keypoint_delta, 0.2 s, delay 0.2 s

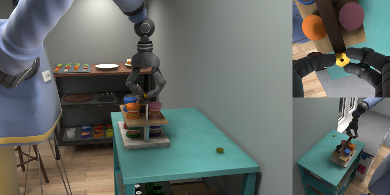R 2 312 1120, 3 100 1, 98 -3 -18, 14, tips 0 -20 158, 15 17 160, -15 16 159. Base. Camera 530, 0 27 96, 100 0 0

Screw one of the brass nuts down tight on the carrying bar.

R500507499513500499486501504t500511495i500490495m500491496 B500500500
